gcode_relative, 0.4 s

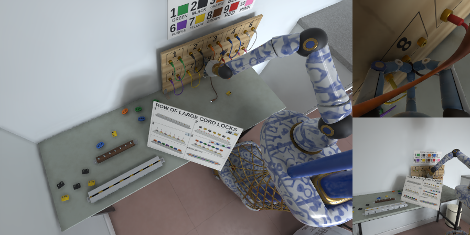R 620 285 142, 70 -3 -72, -68 -36 -64, 6, tips 0 -8 130, 11 6 132, -11 5 133. Base. Camera -8 707 1016, 38 -16 -91, -29 -95 4

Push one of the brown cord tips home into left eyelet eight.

G91 G1 X-2.0 Y-1.1 Z-1.0 A0.3 B-1.7 C0.0 S9.6
M100 (thumb) 0.0 -2.7 -0.3
M100 (index) 10.3 4.0 5.1
M100 (middle) -10.4 3.9 5.1
